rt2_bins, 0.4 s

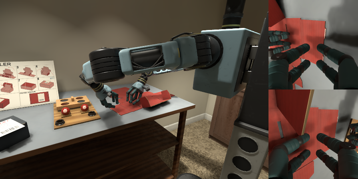R 492 139 37, 1 61 -79, 1 79 62, 12, tips 19 -14 131, 19 14 131, -19 13 131, -19 -14 131. L 493 273 58, -1 -61 -79, 1 79 -61, 12, tips 18 14 131, 19 -14 131, -19 -14 131, -19 14 131. Base. Camera -147 684 385, 71 -64 -30, -66 -75 2

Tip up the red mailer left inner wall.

0 128 128 119 128 128 128 228 128 128 128 128 128 128 128 128 128 128 128 128 127 125 105 128 128 128 228 128 128 128 128 128 128 128 128 128 128 128 128 128 128 128
